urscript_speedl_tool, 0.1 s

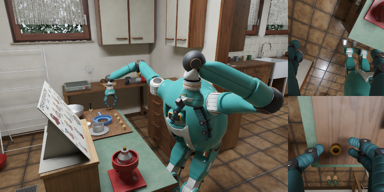R -305 614 1593, 0 100 -2, -90 -1 -44, 45, tips 0 -32 145, 12 30 146, -12 31 147. L 157 328 615, 0 100 1, -68 -1 73, 126, tips 0 75 145, 12 -74 147, -12 -74 147. Base. Camera 685, 0 32 95, 100 1 0

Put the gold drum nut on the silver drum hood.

speedl(in_tool([-0.067, -0.012, 0.012, 0.02, -0.02, -0.04]), a=5) # right
rq_move(164) # right
set_thumb([0.000, 0.000, 0.000]) # right
set_index([0.000, 0.000, 0.000]) # right
set_middle([0.000, 0.000, 0.000]) # right
speedl(in_tool([0.000, 0.000, 0.000, 0.00, 0.00, 0.00]), a=5) # left
rq_move(0) # left
set_thumb([0.000, 0.000, 0.000]) # left
set_index([0.000, 0.000, 0.000]) # left
set_middle([0.000, 0.000, 0.000]) # left
set_base([0.000, 0.000, 0.00])
